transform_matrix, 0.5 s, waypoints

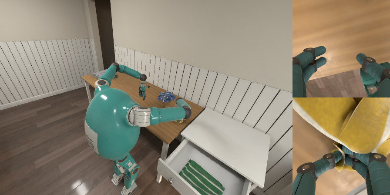R 561 -206 816, 4 -3 -100, 76 -65 5, 0, tips 0 -7 143, 12 9 145, -12 8 144. L 449 194 955, 0 0 -100, -35 -94 0, 56, tips 0 37 145, 12 -36 147, -12 -36 147. Base. Camera -372 -624 1666, 63 58 -52, 70 -71 5
right matrix: 0.649 0.759 0.041 0.561 0.760 -0.649 -0.028 -0.206 0.005 0.049 -0.999 0.816; gripper: 0.000; thumb: 0.000 -0.007 0.143; index: 0.012 0.009 0.145; middle: -0.012 0.008 0.144
left matrix: 0.938 -0.346 -0.002 0.449 -0.346 -0.938 0.000 0.194 -0.001 0.001 -1.000 0.955; gripper: 0.056; thumb: 0.000 0.037 0.145; index: 0.012 -0.036 0.147; middle: -0.012 -0.036 0.147
base: 0.000 0.000 0.000

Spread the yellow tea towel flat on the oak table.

right matrix: 0.648 0.761 0.034 0.555 0.762 -0.647 -0.037 -0.201 -0.007 0.050 -0.999 0.873; thumb: 0.000 0.000 0.140; index: 0.012 0.003 0.143; middle: -0.012 0.002 0.142
left matrix: 0.938 -0.346 -0.002 0.450 -0.346 -0.938 0.000 0.194 -0.002 0.001 -1.000 0.957
base: -0.001 0.000 0.000
